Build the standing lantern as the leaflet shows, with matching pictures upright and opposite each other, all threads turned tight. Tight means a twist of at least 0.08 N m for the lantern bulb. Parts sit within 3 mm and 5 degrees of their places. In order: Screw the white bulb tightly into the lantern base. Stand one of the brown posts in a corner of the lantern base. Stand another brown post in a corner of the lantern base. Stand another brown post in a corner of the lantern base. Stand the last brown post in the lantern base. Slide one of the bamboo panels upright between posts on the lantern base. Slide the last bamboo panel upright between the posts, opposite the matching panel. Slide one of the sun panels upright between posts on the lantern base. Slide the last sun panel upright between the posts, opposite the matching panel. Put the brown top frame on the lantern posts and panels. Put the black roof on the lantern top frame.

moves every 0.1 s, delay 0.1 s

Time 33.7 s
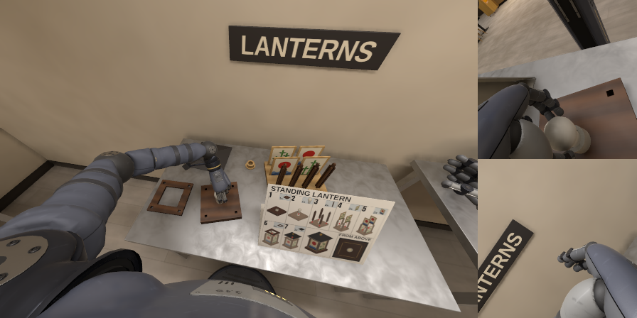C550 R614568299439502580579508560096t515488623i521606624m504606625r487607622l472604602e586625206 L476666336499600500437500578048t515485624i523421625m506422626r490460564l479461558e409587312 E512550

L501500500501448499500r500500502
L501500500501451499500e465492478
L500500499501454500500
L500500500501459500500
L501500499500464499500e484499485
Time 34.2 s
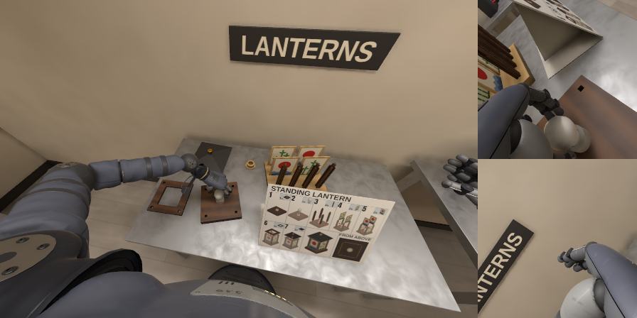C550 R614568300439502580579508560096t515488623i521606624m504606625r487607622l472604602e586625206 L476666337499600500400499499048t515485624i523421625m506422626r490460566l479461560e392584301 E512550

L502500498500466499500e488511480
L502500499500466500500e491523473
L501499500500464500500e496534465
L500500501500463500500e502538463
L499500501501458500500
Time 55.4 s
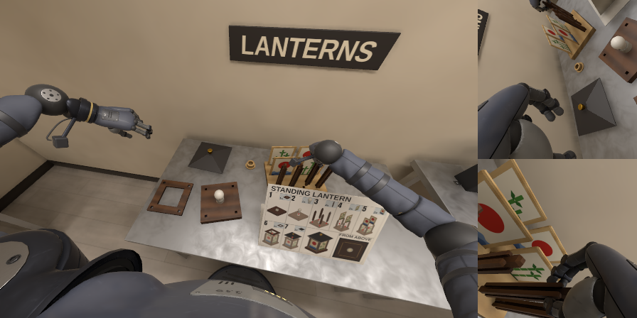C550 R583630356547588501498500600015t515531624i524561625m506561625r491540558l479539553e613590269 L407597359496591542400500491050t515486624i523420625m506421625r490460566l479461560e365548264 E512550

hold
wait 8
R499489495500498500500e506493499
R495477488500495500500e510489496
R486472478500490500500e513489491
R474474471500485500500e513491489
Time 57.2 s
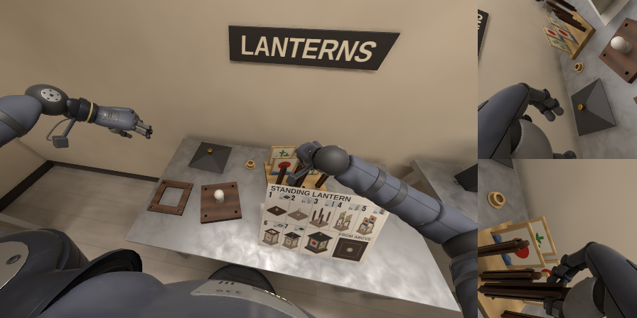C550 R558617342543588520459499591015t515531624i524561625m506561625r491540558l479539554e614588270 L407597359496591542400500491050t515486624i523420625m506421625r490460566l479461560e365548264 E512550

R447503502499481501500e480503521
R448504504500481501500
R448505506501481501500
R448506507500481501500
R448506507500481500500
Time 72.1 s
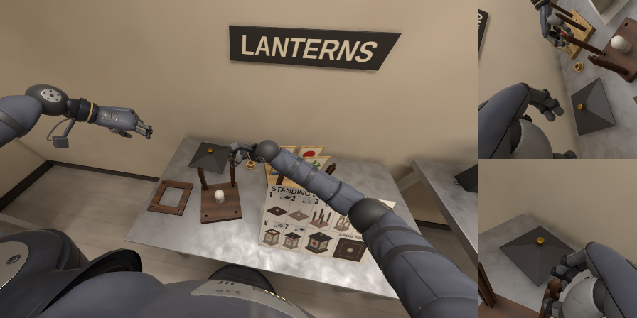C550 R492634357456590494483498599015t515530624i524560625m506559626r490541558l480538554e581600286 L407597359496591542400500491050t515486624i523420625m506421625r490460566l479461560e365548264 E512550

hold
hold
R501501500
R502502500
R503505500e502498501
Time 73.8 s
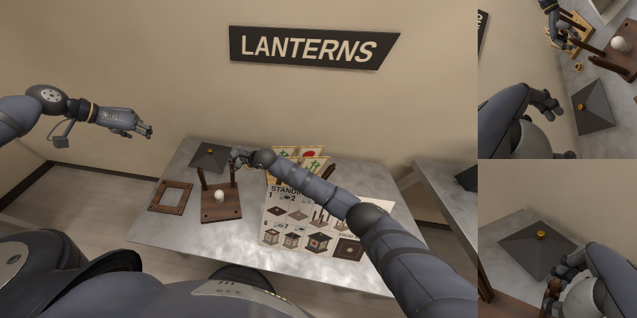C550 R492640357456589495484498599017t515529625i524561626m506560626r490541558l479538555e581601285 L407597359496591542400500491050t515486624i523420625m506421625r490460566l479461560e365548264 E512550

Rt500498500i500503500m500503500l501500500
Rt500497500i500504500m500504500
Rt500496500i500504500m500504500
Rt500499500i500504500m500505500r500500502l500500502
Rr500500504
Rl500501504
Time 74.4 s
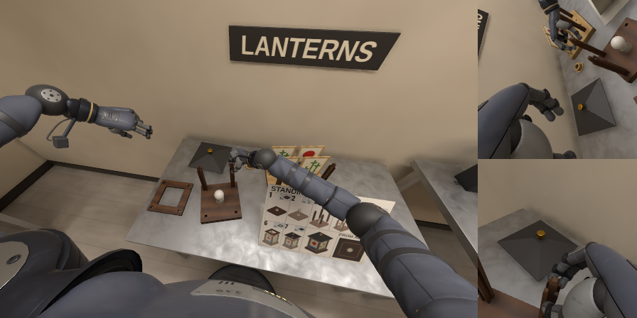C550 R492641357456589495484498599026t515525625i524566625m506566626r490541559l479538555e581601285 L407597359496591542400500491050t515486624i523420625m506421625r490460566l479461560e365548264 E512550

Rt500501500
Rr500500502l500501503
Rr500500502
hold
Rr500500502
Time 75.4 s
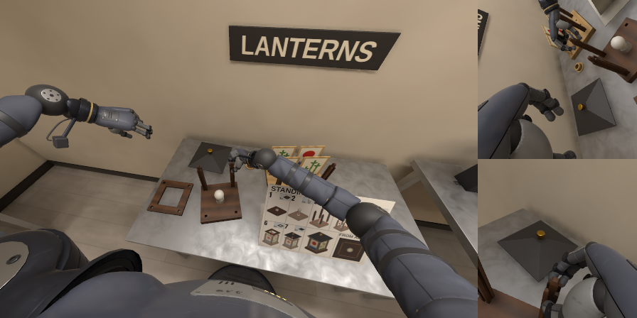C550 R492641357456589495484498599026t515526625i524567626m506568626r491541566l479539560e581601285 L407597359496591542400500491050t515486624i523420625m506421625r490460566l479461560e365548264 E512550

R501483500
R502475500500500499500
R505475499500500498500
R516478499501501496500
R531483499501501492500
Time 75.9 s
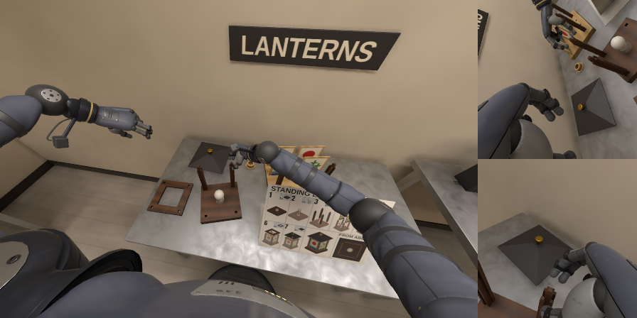C550 R494630356457590495484498599040t515520625i524574626m506574626r491541566l479539560e584597287 L407597359496591542400500491050t515486624i523420625m506421625r490460566l479461560e365548264 E512550

R543486498501501488500e527482499
R549488497501502487500e530480497
R550490496501502487500
R550491496501502486500
R550493497501502486500
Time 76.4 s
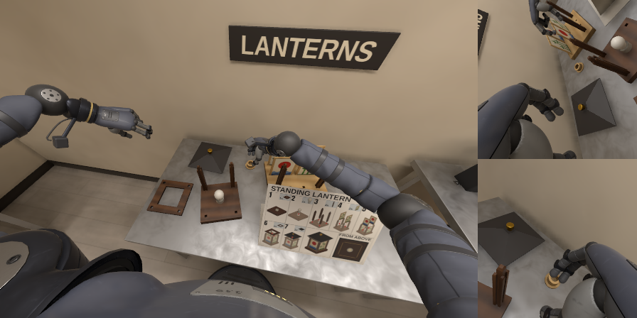C550 R519624355478598499487498599040t515520625i524574626m506575626r491541566l479539560e599588284 L407597359496591542400500491050t515486624i523420625m506421625r490460566l479461560e365548264 E512550

R550494497501502486500
R551496497501502486500
R551497498501502486500e523484488
R551499498501502486500e522484487
R551500498500502486500
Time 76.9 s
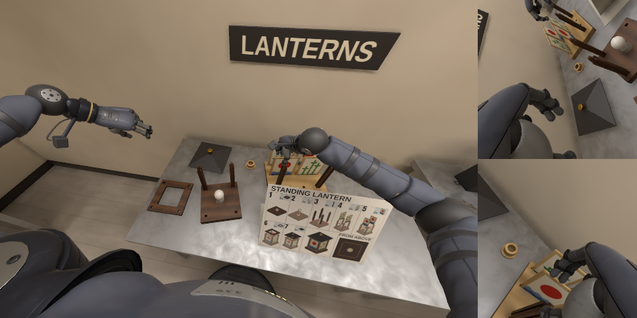C550 R548621354505600502490499600040t515520625i524574626m506575626r491541566l479539560e612580277 L407597359496591542400500491050t515486624i523420625m506421625r490460566l479461560e365548264 E512550

R550502499500502486500
R550503500501502486500
R551504501501502486500
R551505501500503487500
R550506502500503487500e511491489
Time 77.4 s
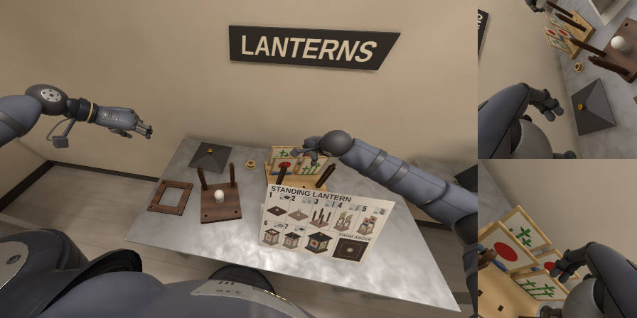C550 R577623354530595502494499600040t515520625i524574626m506575626r491541566l479539560e621576270 L407597359496591542400500491050t515486624i523420625m506421625r490460566l479461560e365548264 E512550

R549507502500502486500
R541507502500501489500
R530508502500501494500
R519506501
R508503500
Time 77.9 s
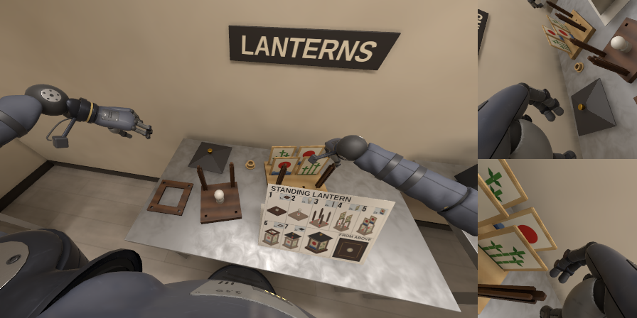C550 R599626356547588501497500600040t515520625i524574626m506575626r491541566l479539560e624574265 L407597359496591542400500491050t515486624i523420625m506421625r490460566l479461560e365548264 E512550

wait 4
R499500500
hold
hold
hold
R500508500t500507500i500494500m500494500
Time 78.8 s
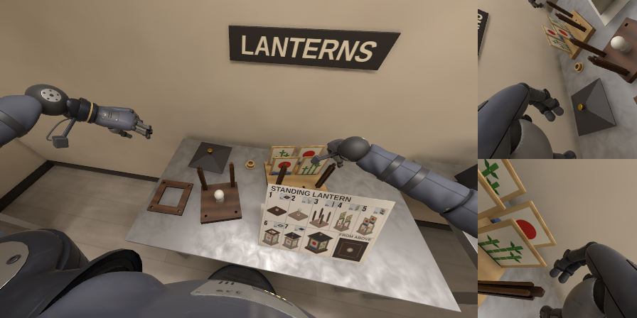C550 R600627356547588501497500600040t515520625i524574626m506575626r491541566l479539560e624574265 L407597359496591542400500491050t515486624i523420625m506421625r490460566l479461560e365548264 E512550

R500517500
R500522500t500507500i500494500m500494500
R500523500t500505500i500494500m500494500
R501521500t500505500i500494500m500494500
R501518500t500505500i500494500m500494500
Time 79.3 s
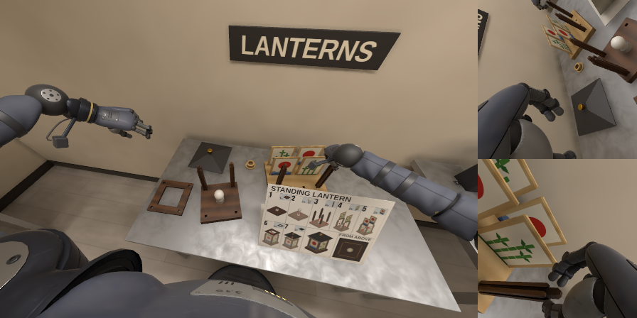C550 R600636356547588501497500600022t515528625i524565626m506566626r491541566l479539560e622579265 L407597359496591542400500491050t515486624i523420625m506421625r490460566l479461560e365548264 E512550

R500510500t500505500i500494500m500494500
Rt500500499i500499500
Rt501506498i499497499m500497498l500500499
Rt501513496i499495498m500496497r499500497l500500497
Rt502517495i499493498m500495497l501500497
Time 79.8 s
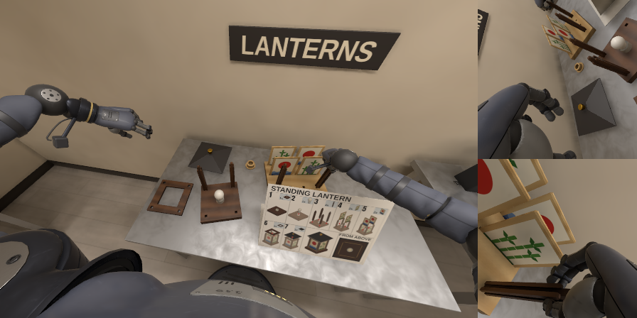C550 R600640356547588501497500600016t515530624i524561626m506561626r490541566l479539559e622580265 L407597359496591542400500491050t515486624i523420625m506421625r490460566l479461560e365548264 E512550

R501498500m500494497r500500497
R500490500r500500497l501501498
R500480500t501514496i498493497l501500498e504489501
R500477500r500500497l500500498
R500479500r500500497l500500498
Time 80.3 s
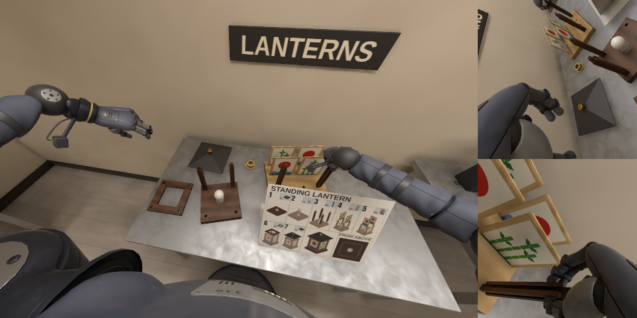C550 R600635356547588501497500600015t515531624i524561625m506561625r490540561l479540555e623577265 L407597359496591542400500491050t515486624i523420625m506421625r490460566l479461560e365548264 E512550

R500487500
Rr500501497l500501498
hold
hold
R500500499r500501499l500501499
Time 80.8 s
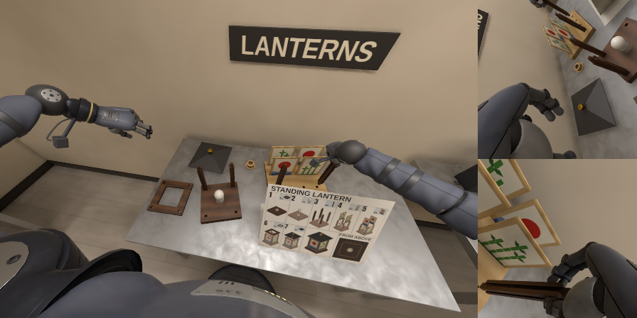C550 R600630356547588501497500600015t515531624i523561625m506561625r490541557l479541552e624576265 L407597359496591542400500491050t515486624i523420625m506421625r490460566l479461560e365548264 E512550

Rl501499501
hold
hold
Rl501499501
hold
Rl501499501
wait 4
R493491495500496500500
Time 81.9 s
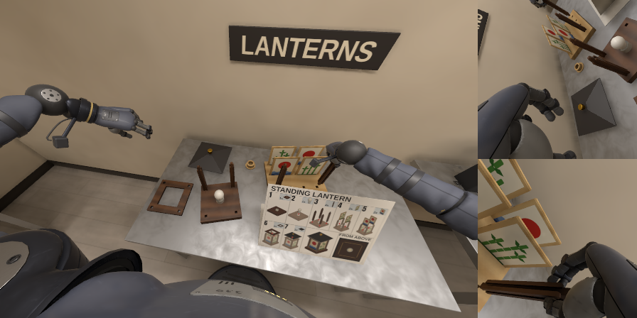C550 R600630356547588501497500600015t515531624i523561625m506561625r490542557l479538554e624576265 L407597359496591542400500491050t515486624i523420625m506421625r490460566l479461560e365548264 E512550

R485482489500491500500
R474476484500486500500
R465473481500483500500
R459473482500482500500
R455476484499482500500e501490504
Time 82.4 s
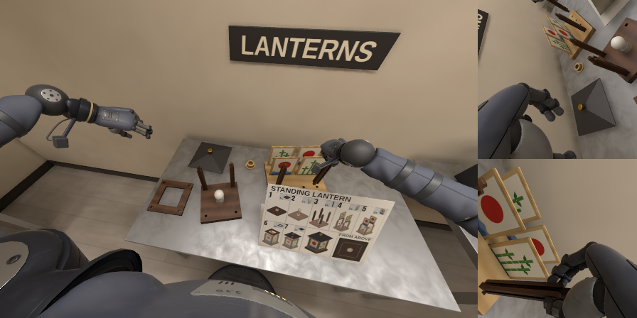C550 R585618348545588514471500596015t515531624i523561625m506561625r490542557l479538554e627571261 L407597359496591542400500491050t515486624i523420625m506421625r490460566l479461560e365548264 E512550

R453479487499482500500e498491509
R452482488499481500500e495495512
R451484489500481500500e492498515
R450485490500482501500e489497519
R450488492499482501500e486498522
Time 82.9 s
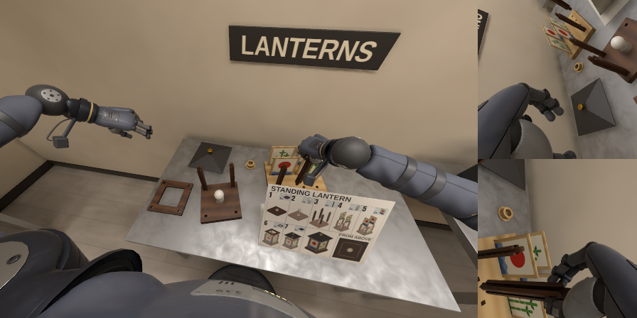C550 R558608342538588528440500580015t515531624i523561625m506561625r490542557l479538554e624568269 L407597359496591542400500491050t515486624i523420625m506421625r490460566l479461560e365548264 E512550

R449491493499481500500e485499523
R448493494500481500500e483499524
R448495494500481500500
R449498494500482500500
R449502494500482501500
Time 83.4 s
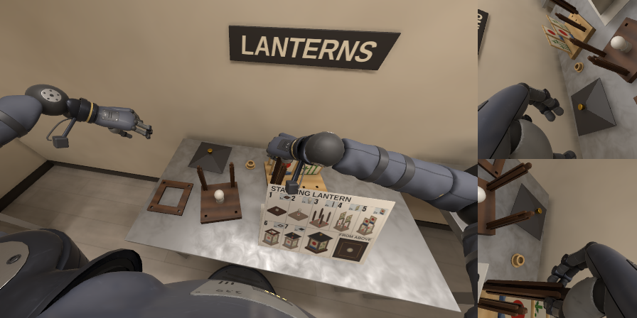C550 R532605339528588538418501557015t515531624i523561625m506561625r490542557l479538554e616568279 L407597359496591542400500491050t515486624i523420625m506421625r490460566l479461560e365548264 E512550

R449505494500481501500
R450509492500481500500
R452515491500482500500
R454520489500482500500e475509515
R461528484500481500500e480511509
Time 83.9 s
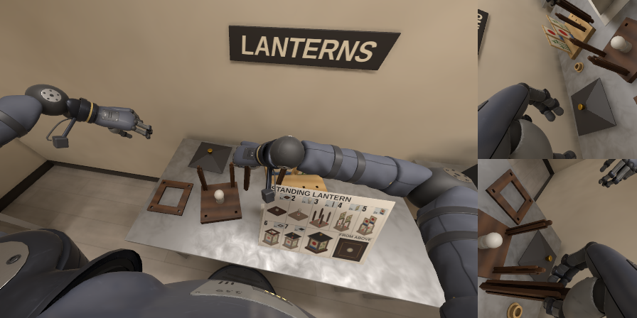C550 R502611334512588546402502522015t515531624i523561625m506561625r490542557l479538554e598572293 L407597359496591542400500491050t515486624i523420625m506421625r490460566l479461560e365548264 E512550

R471534480500481501500
R486539477500482501500
R499539476500483500500
R506532480500486500500
R508523486499490501500
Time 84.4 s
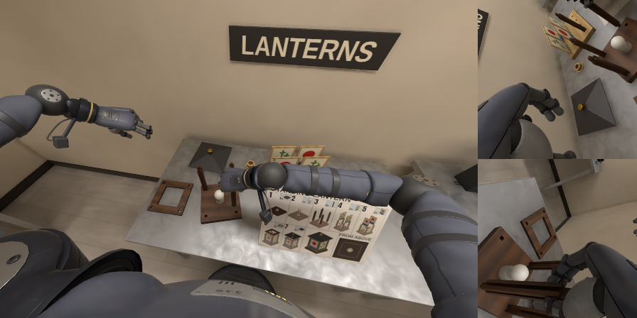C550 R494631322496588547401502489015t515531624i523561625m506561625r490542557l479538554e597580290 L407597359496591542400500491050t515486624i523420625m506421625r490460566l479461560e365548264 E512550

R505512493
R501503498500499500500
R500500500
hold
hold
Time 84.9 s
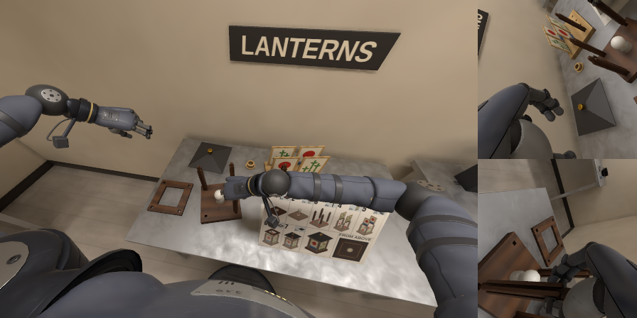C550 R495634321494588547401501485015t515531624i523561625m506561625r490542557l479538554e599581288 L407597359496591542400500491050t515486624i523420625m506421625r490460566l479461560e365548264 E512550

hold
R501499500
R502500500
hold
R500500499
hold
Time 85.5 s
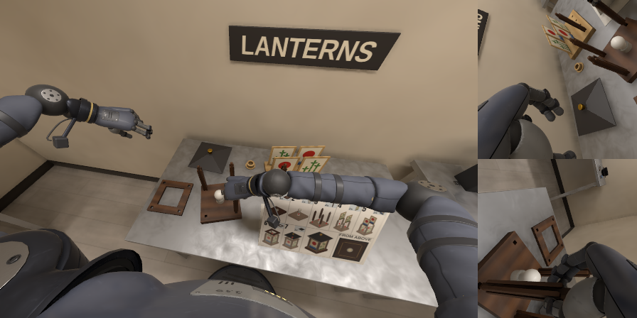C550 R496634321494588547401501485015t515531624i523561625m506561625r490542557l479538554e599581288 L407597359496591542400500491050t515486624i523420625m506421625r490460566l479461560e365548264 E512550

hold
hold
R500501499
R501505499
R501508499
R500509500
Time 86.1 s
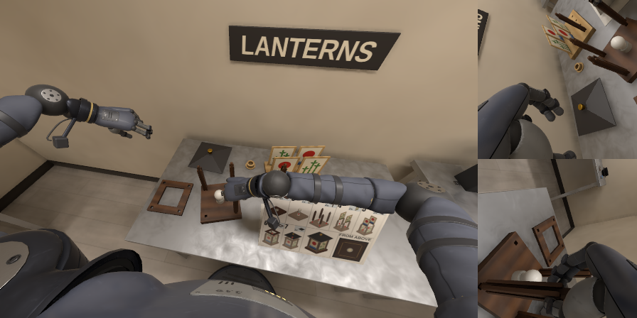C550 R496636320494588547401501485015t515531624i523561625m506561625r490542557l479538554e599582288 L407597359496591542400500491050t515486624i523420625m506421625r490460566l479461560e365548264 E512550

R500509500
R500510500
R500509500
R500505500
hold
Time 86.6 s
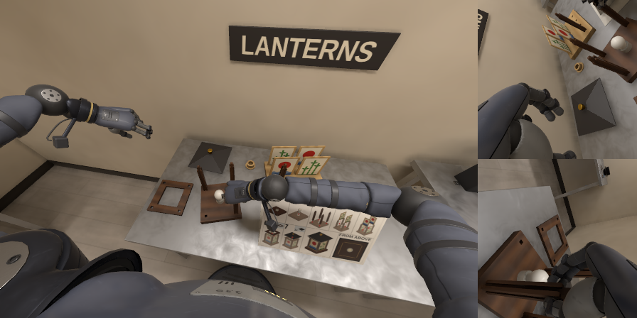C550 R496640320494588547401501485015t515531624i523561625m506561625r490542557l479538554e599584287 L407597359496591542400500491050t515486624i523420625m506421625r490460566l479461560e365548264 E512550

hold
Rt501507498i499497499m500497499l500500501
Rt501500500i500499500m500499500l500500501
Rt500498500i500501500m500501500l501500500
Rt500498500i500503500m500503500l501500500
Rt500498500i500504500m500504500
Rt500498500
Rm500502500r500498502l500500502
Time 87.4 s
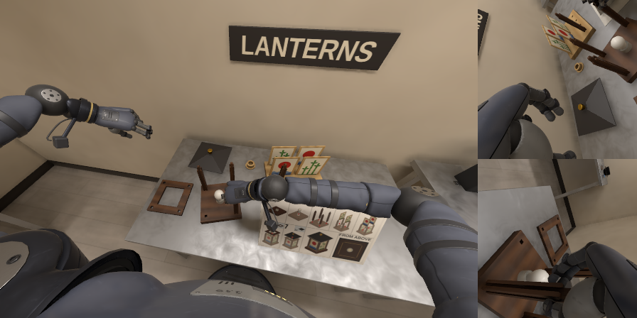C550 R496640320494588547401501485021t515529624i523564625m507564625r490542557l479538554e599584287 L407597359496591542400500491050t515486624i523420625m506421625r490460566l479461560e365548264 E512550

Rr500499506
Rm500501500l500501504
Ri500501500r500500503l500500503
Rr500500502l500500503
Rr500500502
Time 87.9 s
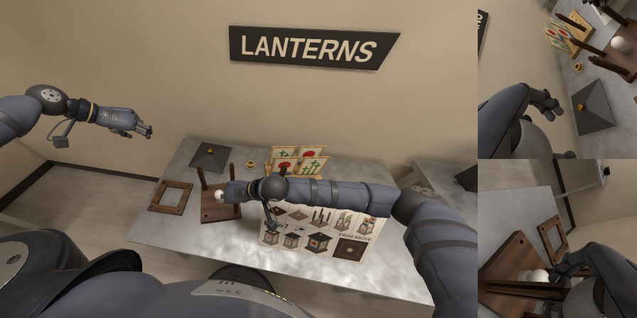C550 R496640321494588547401501485025t515527624i523567625m507567625r491541563l479538559e599584287 L407597359496591542400500491050t515486624i523420625m506421625r490460566l479461560e365548264 E512550

hold
R500494500t500492500i500508500m500508500r499500502
R500483500
R500474500499501500500
R500470500497504500500r500500501
R501471501495509499500
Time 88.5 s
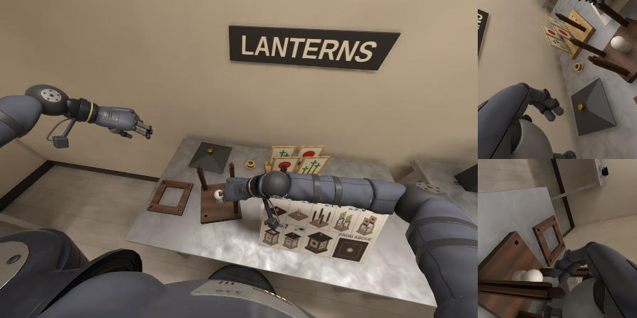C550 R496632321495589546401501487040t515520624i523574625m507574625r490541565l479539559e599580289 L407597359496591542400500491050t515486624i523420625m506421625r490460566l479461560e365548264 E512550

R501473502493513499500
R503475504491515500500e497488507
R506476506491516501500e500486506
R511479508491516501500e504490502
R516483511491516502500e505492499
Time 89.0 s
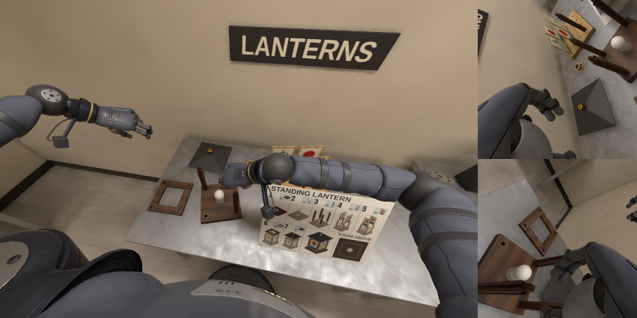C550 R498618322505595532401501512040t515519624i523575625m507575625r490540566l479539559e599573292 L407597359496591542400500491050t515486624i523420625m506421625r490460566l479461560e365548264 E512550

R519487513491516502500
R521490514491516503500
R521493515492516503500
R521496515492516503500
R522497515492516504500
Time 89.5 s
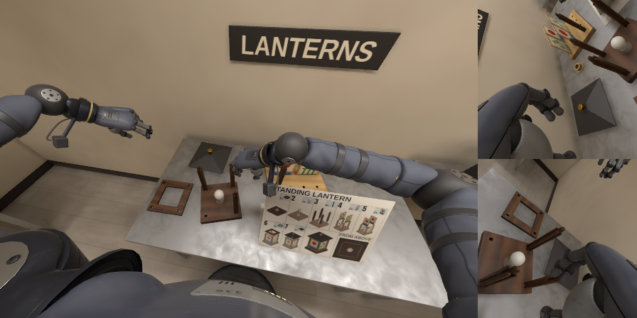C550 R509613329507599514409501542040t515519624i523575625m507575625r490540566l479539559e604571289 L407597359496591542400500491050t515486624i523420625m506421625r490460566l479461560e365548264 E512550

R523498515492516505500
R523499515493516505500
R523500514493516505500
R522501514493516506500
R522502514494516507500
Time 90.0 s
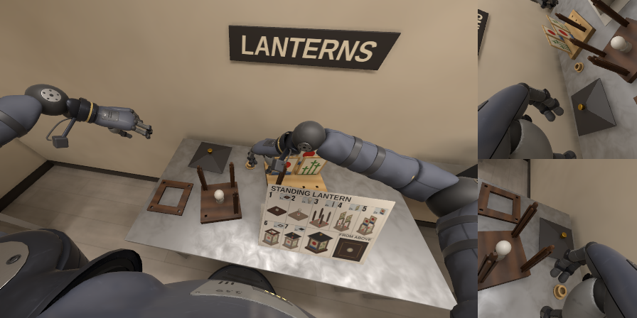C550 R520612336500600499424501565040t515519624i523575625m507575625r490540566l479539559e609572284 L407597359496591542400500491050t515486624i523420625m506421625r490460566l479461560e365548264 E512550

R523503514495516507500
R523504514495516507500
R523505514495515507500
R523507513495515508500
R522509512496516508500
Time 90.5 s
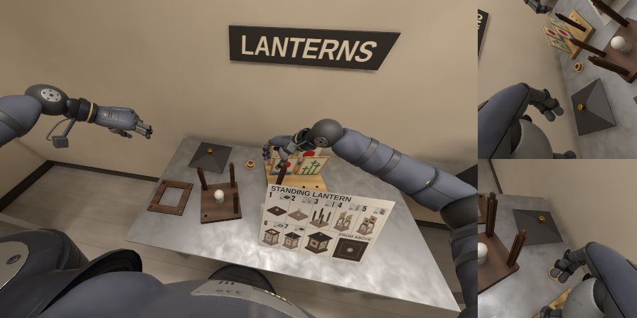C550 R533614344483598490449500586040t515519624i523575625m507575625r490540566l479539559e615575277 L407597359496591542400500491050t515486624i523420625m506421625r490460566l479461560e365548264 E512550

R522510512497516508500e509504487
R521511512497516508500
R521512511497516509500
R519513510498516509500
R519515510499516508500
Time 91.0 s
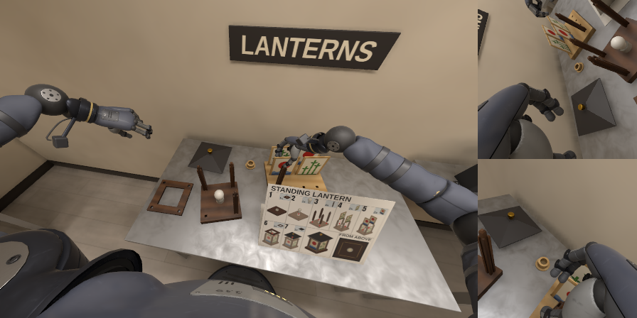C550 R543620351465593491477500597040t515519624i523575625m507575625r490540566l479539559e619579269 L407597359496591542400500491050t515486624i523420625m506421625r490460566l479461560e365548264 E512550

R515515508500514508500
R511514505500511506500
R507509503500508504500
R503504501
hold
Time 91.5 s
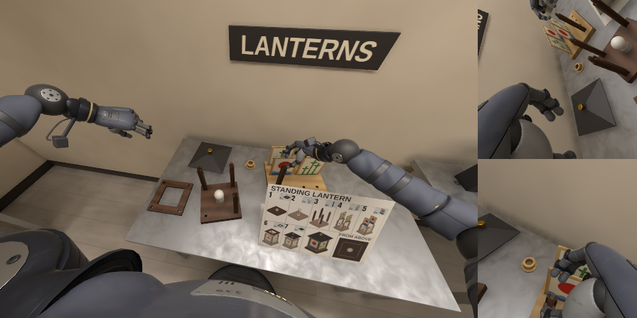C550 R549626354453588499499500600040t515519624i523575625m507575625r490540566l479539559e620583265 L407597359496591542400500491050t515486624i523420625m506421625r490460566l479461560e365548264 E512550

hold
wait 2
R499500500
R498500500
R499500500
hold
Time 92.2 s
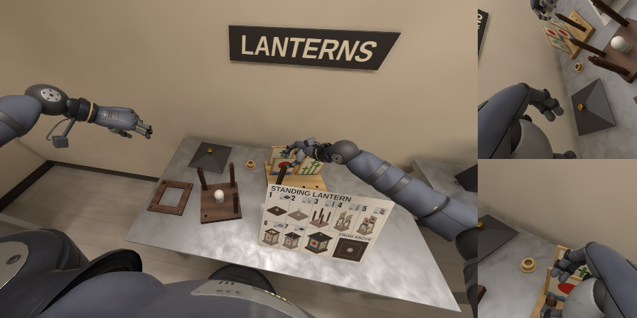C550 R549626354453588499498500600040t515519624i523575625m507575625r490540566l479539559e620583265 L407597359496591542400500491050t515486624i523420625m506421625r490460566l479461560e365548264 E512550

hold
R501509500t500505500i500495500m500495500
R501518500
R500523499t500505500i500495500m500495500
R500522500t500504500i500495500m500495500
R500521500t500504500i500495500m500495500
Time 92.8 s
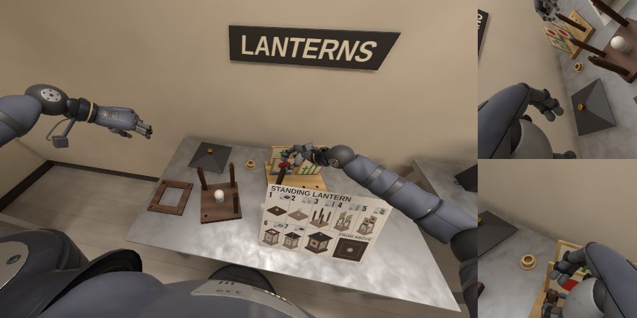C550 R549634354453588499498500600030t515524624i523569625m507569625r490540566l479539559e618587264 L407597359496591542400500491050t515486624i523420625m506421625r490460566l479461560e365548264 E512550

R500518500t500504500i500495500m500495500
R500511499t500504500i500495500m500495500
Rt500504500i500495500m500495500
Rt500504500i500495500m500495500
Rt500501500i500499500m500499500
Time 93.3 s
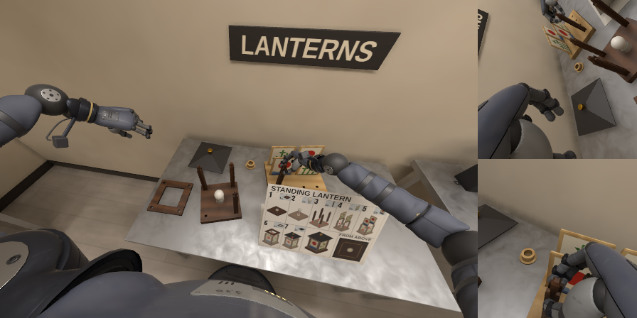C550 R549640354453588499498500600018t515529625i523562626m507562626r490540566l479539559e618589264 L407597359496591542400500491050t515486624i523420625m506421625r490460566l479461560e365548264 E512550

Rt500506498i500498499m499498498r500500499
R500499500t501512496i499496498m499496497r500500497l500501498
R500490500t501515496i499493498m499493497l501500497
R500480500r500500497l501501497e505489502
R500476500i499493498r500500497l501501497
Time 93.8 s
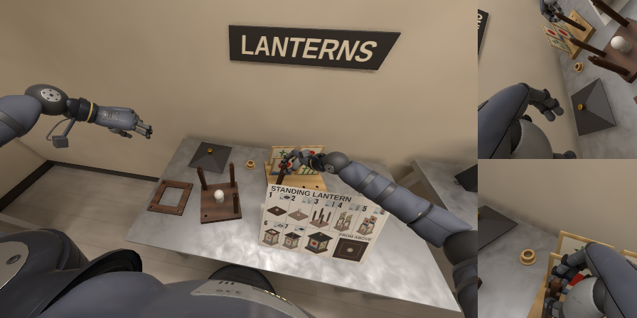C550 R549636354453588499498500600015t515531624i523561625m506561625r490540563l479539557e619587264 L407597359496591542400500491050t515486624i523420625m506421625r490460566l479461560e365548264 E512550

R500479500
R500487500r500500497l500500498
Rl500500498
Rr500501497l500500498
hold
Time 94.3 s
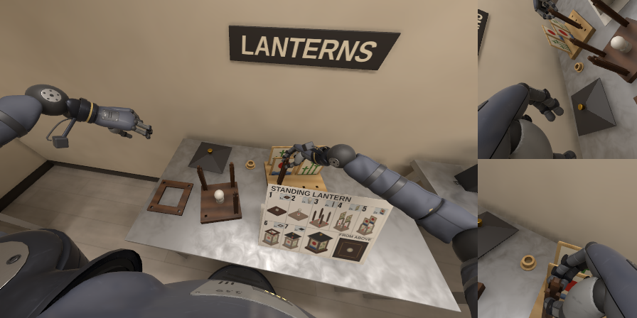C550 R549630354453588499498500600015t515531624i523561625m506561625r490541559l479540553e620584265 L407597359496591542400500491050t515486624i523420625m506421625r490460566l479461560e365548264 E512550

Rl501499501
Rr500500499l501499501
hold
Rl501499501
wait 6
R497488499500499500500
R491476498
R478471495500499500500
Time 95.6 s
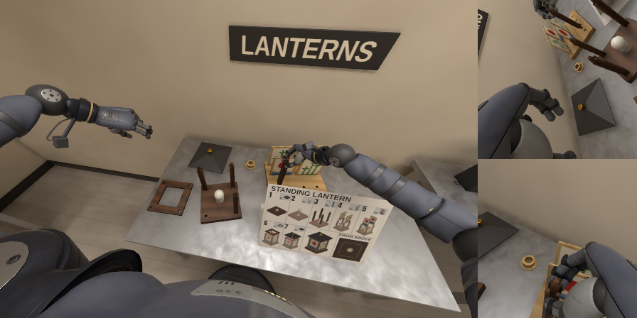C550 R548627354453588499498500600015t515531624i523561625m506561625r490541558l479538554e620583266 L407597359496591542400500491050t515486624i523420625m506421625r490460566l479461560e365548264 E512550

R464472491500498500500
R455475489500498500500
R451481487500498500500
R450485485500497500500e481502522
R451488484e479502522
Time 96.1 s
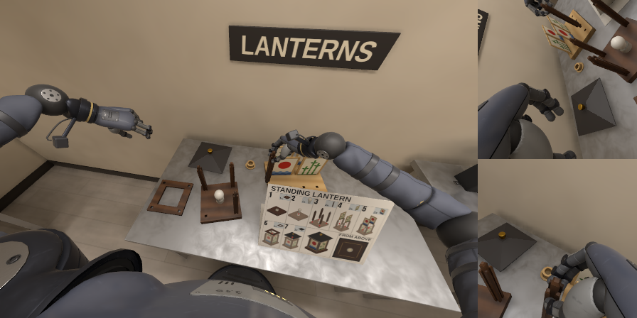C550 R527614348453588498494500600015t515531624i523561625m506561625r490541558l479538554e612583276 L407597359496591542400500491050t515486624i523420625m506421625r490460566l479461560e365548264 E512550

R451490482500498501500e476505521
R451491480500498501500
R451493478500497500500
R451495478
R452498477500498500500
